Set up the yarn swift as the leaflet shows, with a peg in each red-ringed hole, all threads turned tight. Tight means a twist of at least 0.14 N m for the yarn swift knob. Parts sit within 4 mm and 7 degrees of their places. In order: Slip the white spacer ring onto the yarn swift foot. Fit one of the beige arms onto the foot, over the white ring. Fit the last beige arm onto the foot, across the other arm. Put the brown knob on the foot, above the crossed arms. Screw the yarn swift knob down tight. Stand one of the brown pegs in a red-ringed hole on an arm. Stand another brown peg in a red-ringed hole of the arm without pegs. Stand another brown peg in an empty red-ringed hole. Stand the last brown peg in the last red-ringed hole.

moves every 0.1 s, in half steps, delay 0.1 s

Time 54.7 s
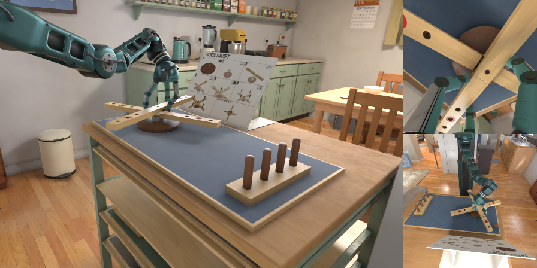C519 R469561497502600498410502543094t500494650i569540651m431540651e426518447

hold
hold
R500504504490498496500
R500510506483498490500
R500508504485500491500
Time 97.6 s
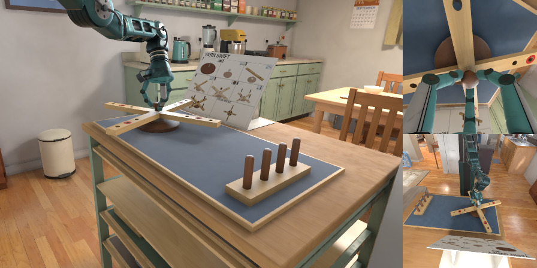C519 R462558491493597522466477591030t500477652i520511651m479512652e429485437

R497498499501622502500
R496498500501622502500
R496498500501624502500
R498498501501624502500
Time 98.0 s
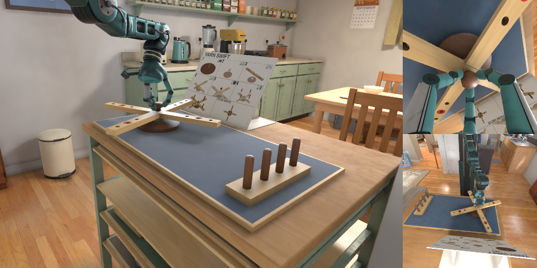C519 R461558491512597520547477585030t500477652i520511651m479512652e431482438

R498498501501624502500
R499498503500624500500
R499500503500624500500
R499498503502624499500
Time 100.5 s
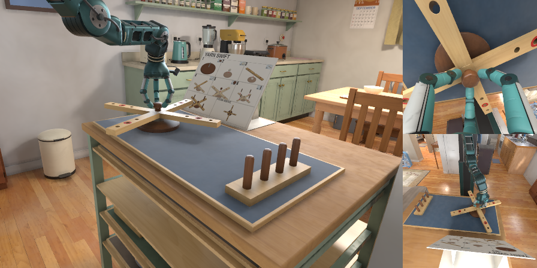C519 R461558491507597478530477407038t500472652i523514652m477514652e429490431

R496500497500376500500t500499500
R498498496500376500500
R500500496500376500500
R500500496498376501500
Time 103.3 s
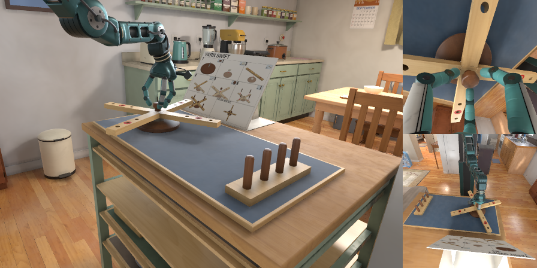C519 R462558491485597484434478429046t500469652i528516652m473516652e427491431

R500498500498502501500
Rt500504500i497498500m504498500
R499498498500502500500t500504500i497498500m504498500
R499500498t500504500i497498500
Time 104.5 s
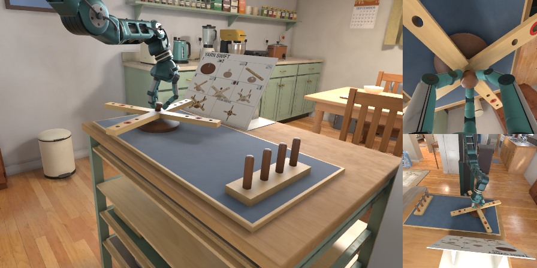C519 R462558491477597503403477511030t500476652i519511652m479512652e427490433

R498498496500624500500
R498498496500624500500
R498498496500624500500
R496498497498622501500
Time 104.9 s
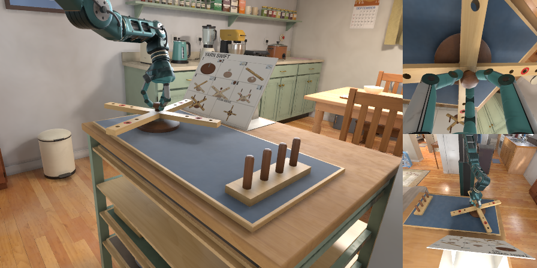C519 R462558491488597519447478582030t500476652i519511651m479512652e428486436

R496498497500622500500
R496498497500624500500
R496498497501624502500
R496498500501624502500
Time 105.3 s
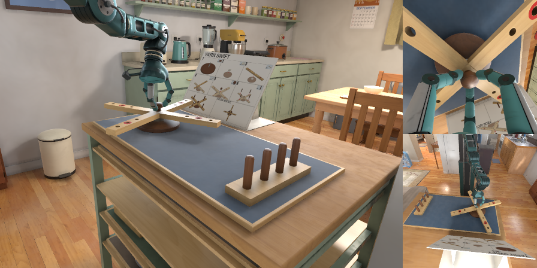C519 R461558491507597521528478593030t500476652i519511651m479512652e430482439

R496498500501624502500m518488490
R496500500501624502500
R496500502503624501500
R498498501502626499500
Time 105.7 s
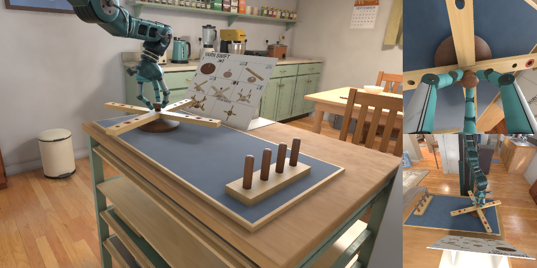C519 R461558491521597508590478538030t500476652i519511651m480512652e432482438

R498498501502626499500m518488491
R498500501503624501500m517488490
R499498503503624501500m517488490
R501498502502624499500m517488490
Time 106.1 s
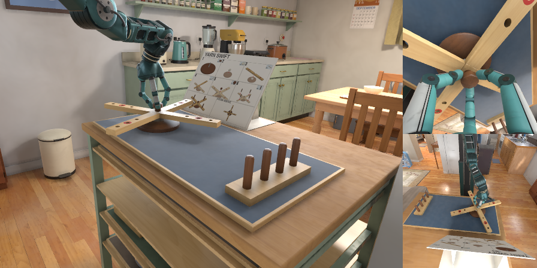C519 R462558491520597489587477456030t500476652i519511651m480512652e431486435

R501500502502624499500m517488491
R501500502501624497500m517488491
R500498500501622497500m517488491
R500498500501608497500m517488491
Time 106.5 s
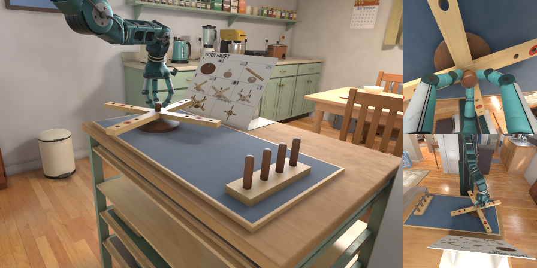C519 R462558491504597476521476405030t500476652i519511651m480512652e430489432

R501500502502586499500m517488491
R500498500501550497500m517488490
R498498501501520497500m517488490
Rm517488490
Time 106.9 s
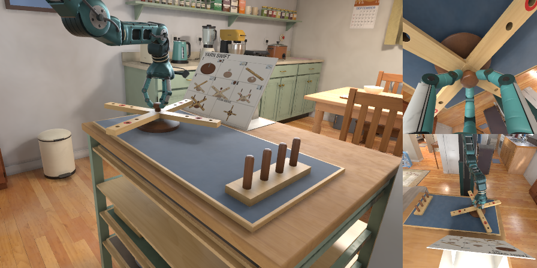C519 R462558491493597478472477407030t500476652i519511651m480512652e428491431

Rm517488490
Rt500510496i489493495m513491493
Rt500504499i496498499m505497498
R498498501502494499500t500499500i501500500m499500500
R496498502502472499500t500499500i501501500
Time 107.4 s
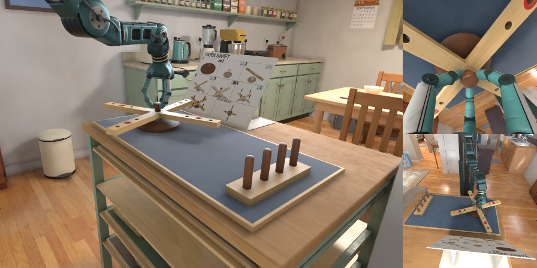C519 R462558491493597478472477407031t500475652i520512652m479512652e428491431

R496500502500444500500t500498500i501501500m499501500
R496500502500418500500i501501500m498501500
R496500502500402500500t500495500i504502500m494504500
R498500501500394500500i505503500
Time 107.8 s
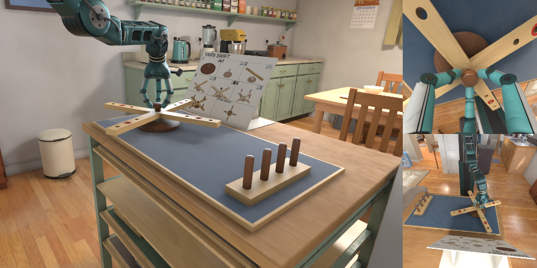C519 R461558491503597477514477404037t500472653i523513652m478513652e428490431

R497500499501392502500t500497500i505503500
R496500497501394502500i503501500
R498498496501392502500
R498498496500392500500
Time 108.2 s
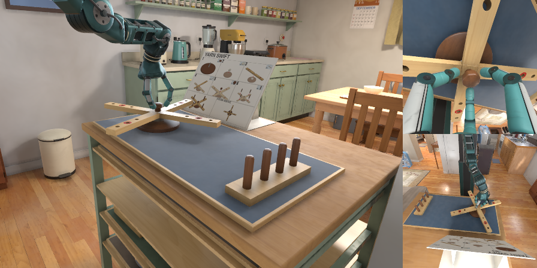C519 R461558491518597485576477440047t500468653i528516652m473516652e430488433

R501500497500394500500
R501500497500394500500
R501500497501392502500
R501500497499392503500
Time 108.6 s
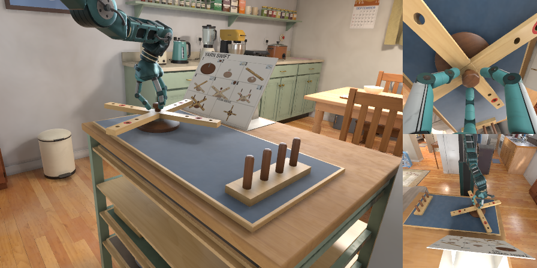C519 R461558491523597502597477509047t500468653i528516652m473516652e432485436

R501500497498396501500
R501498497500408500500
R501500497500426500500
R499500498500456500500
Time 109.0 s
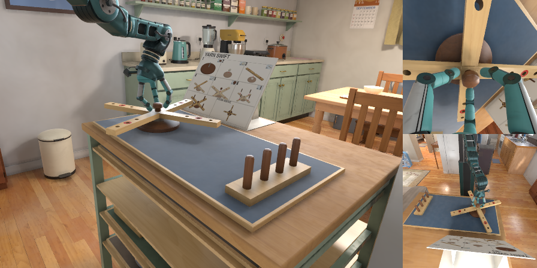C519 R461558491516597516569478569047t500468653i528516652m473516652e432482438

hold
hold
R500500500
Rt500503500i498499500m502499500
R501500502t500505500i496498500m504498500
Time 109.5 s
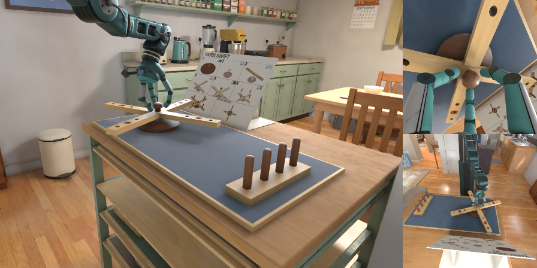C519 R461558490514597518559478578047t500468653i528516652m473516652e432482438

R501500502500502500500t500505500m504498500
Rt500505500i496498500m504498500
R501500502500502500500t500505500i496498500m504498500
R500500500500502500500t500505500i496498500m504498500
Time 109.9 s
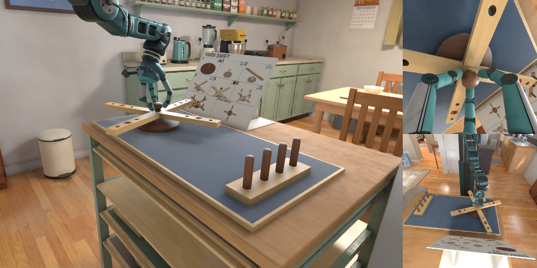C519 R461558491514598517560478577036t500475653i523513652m477513652e432481439

R500500500500506500500t500501500i496498500m501500500
R500500500500526500500t500502499i499499499m502499499
R499500503500552500500t500508497i491495496m510494496
R499500503500580500500t500514494i484491492m517490492
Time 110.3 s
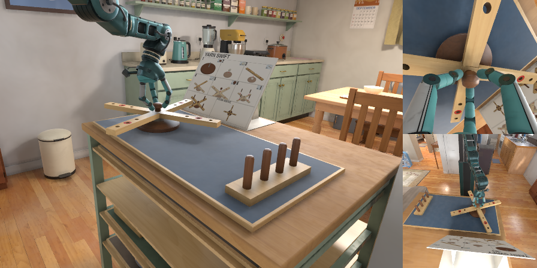C519 R461558491516598515569478569033t500476653i522512653m478513653e432481439

R500500504502596499500t500514494i484491492m517490492
R500500504502604499500i484491492
R500498504500606500500t500514494i483490492m517490491
R503500505500608500500t500516493i481489490m519489490
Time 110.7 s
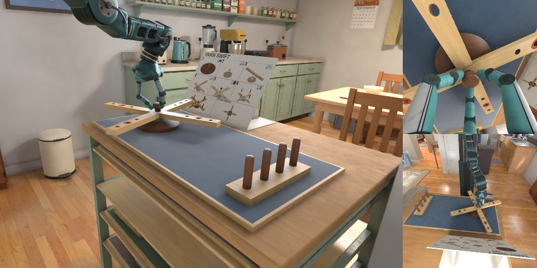C519 R461558491523597502597477510030t500478652i520512652m480512652e432483437

R503500505500604500500t500517492i480488489m520488489
R502498504502594499500t500519491i478488488m523487487
R501498502502576499500
R502500499502546499500t500517492m524486486
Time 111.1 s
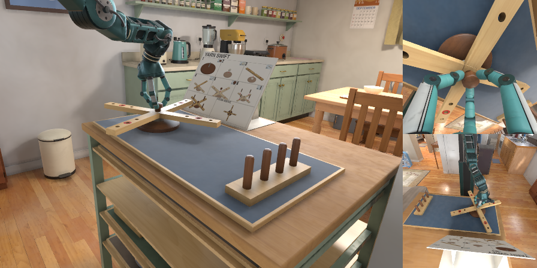C519 R461558492518597487582478447029t500480651i520511652m478512653e431486435

R501500497500518500500
hold
hold
R501502497499528498500
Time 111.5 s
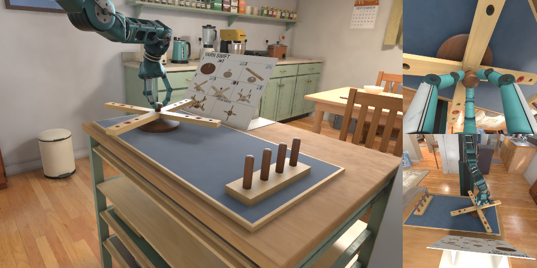C519 R461558492516598485574478437029t500480651i520511652m479512653e431487434

R502502499499552498500
R504502498499558498500
R503502496500548500500t500514494i478489488
R500502496500530500500i478489488
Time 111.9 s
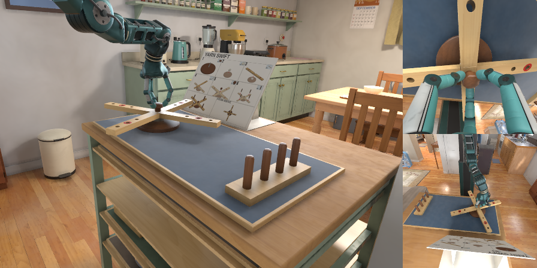C519 R461558492512597481552478418028t500481651i519511652m478513653e430488433

Ri478489488m527485484
Rt500513494i478490488m527485484
Ri478490488m527486484
Rt500510496i483492492m521489490
Rt500503499i494497498m507496498
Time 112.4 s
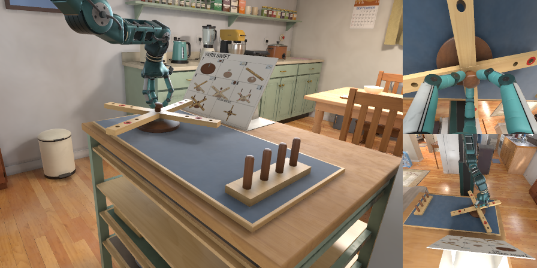C519 R461558492510598481545478414028t500481651i520512652m478513653e430489432

Rt500499500i501500500m499500500
Rt500499500m499501500
R500500496t500499500i501500500m498501500
R502480495t500498500i501501500m498501500
R504458489500502500500
